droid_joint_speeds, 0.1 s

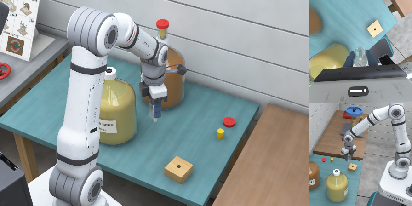R joints -15 15 122 0 43 43, 468 105 233, 0 -1 -100, -48 -88 1, 37. Torso joints 453. Camera -419 -737 1353, 54 51 -67, 68 -73 -1

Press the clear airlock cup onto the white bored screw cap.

[-0.31, -0.18, -0.33, 0.01, 0.53, 0.19, 0.75, 0.000]
